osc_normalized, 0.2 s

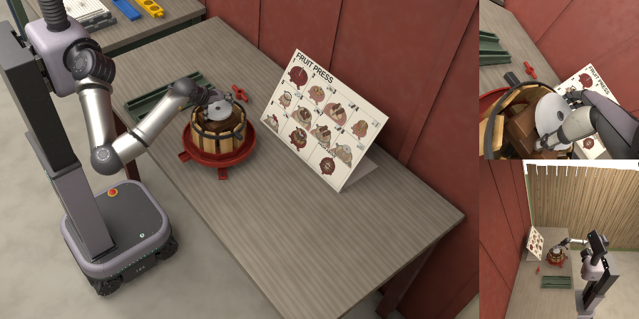R 363 -347 189, 10 0 -100, 99 10 10, 81, tips 13 1 106, 17 97 99, 3 97 101, -11 94 99. Base. Camera -226 -1277 1245, 38 52 -77, 80 -59 0

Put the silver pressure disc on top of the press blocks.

[0.002, -0.002, -0.028, 0.000, 0.000, 0.000, -0.70, 0.000, 0.000, 0.000, 0.000, 0.000, 0.000, 0.000, 0.008, 0.000, 0.007, -0.008, 0.001, 0.000, 0.000, 0.000]
